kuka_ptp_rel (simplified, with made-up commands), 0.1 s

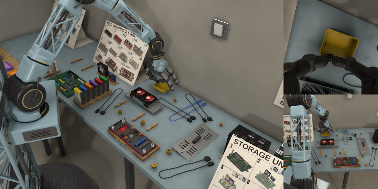R joints -30 39 -19 100 24 36 42, 752 217 61, 13 9 -99, 71 -71 3, 6, tips 0 -17 158, 30 105 171, 0 12 160, -30 105 171. Torso joints 436. Base. Camera 275 -1038 983, 23 76 -61, 96 -28 0

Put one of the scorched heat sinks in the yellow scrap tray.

PTP_REL {A1 -0.42, A2 0.53, A3 -0.23, A4 -0.63, A5 0.19, A6 0.05, A7 1.01}
GRIP(0.0)
